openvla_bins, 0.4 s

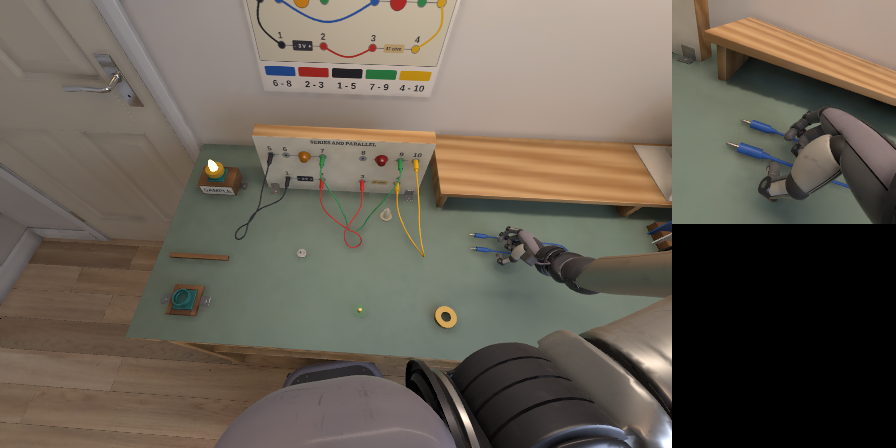R 404 61 727, -47 29 83, 33 -82 47, 20, tips 13 17 90, 14 62 91, 5 36 62, -8 33 55. Base. Head -8 60. Camera 681, 0 -50 -87

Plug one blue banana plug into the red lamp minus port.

126 129 131 128 128 128 50 128 131 128 128 125 128 128 128 128 128 128 128 128 128 128 128 128
